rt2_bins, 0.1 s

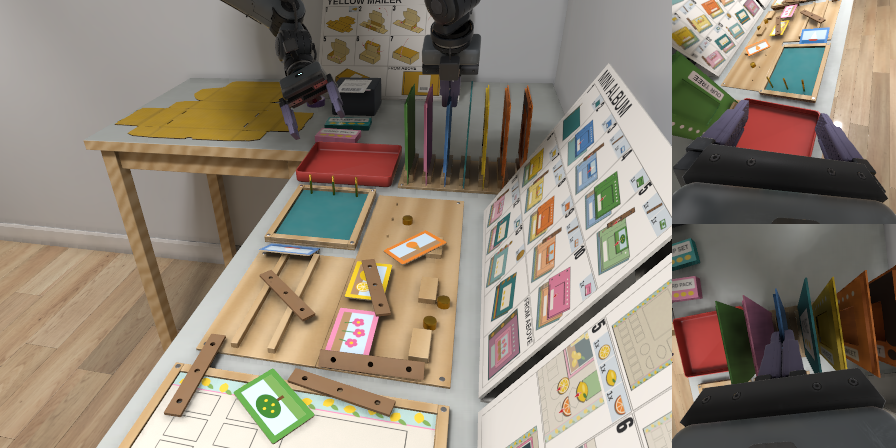R 531 -109 161, 27 32 -91, 77 -64 1, 5. L 325 57 107, -14 -82 -55, -82 41 -40, 94. Base. Camera -50 -876 463, 34 79 -52, 90 -43 -5

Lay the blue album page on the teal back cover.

0 128 128 132 129 127 128 255 128 128 128 128 128 128 0 128 128 128
